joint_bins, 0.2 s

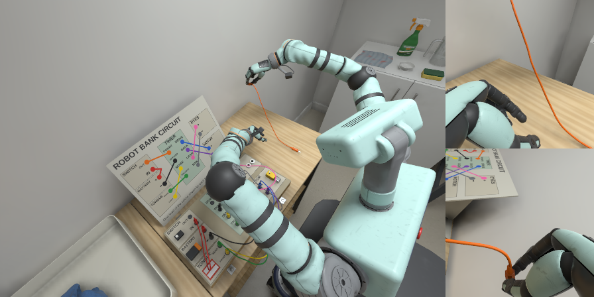R joints 114 80 -70 82 132 -55 -17, 689 -236 1071, 44 15 -89, 52 76 38, 2, tips 13 28 104, 14 48 106, 5 37 55. L joints 141 37 -122 91 15 22 156, 531 -130 917, -48 -56 -68, -81 58 9, 11, tips 13 -22 104, 13 -56 105, 5 -36 62. Torso joints 103. Base. Camera 221 390 1568, 48 -43 -77, -74 -67 -9

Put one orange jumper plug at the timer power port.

148 132 120 124 136 115 162 0 128 128 128 128 128 128 128 128 128 129 128 128 128 128 128 129 36 128 128 128 128 128 128 128 128 128 127 128 128 128
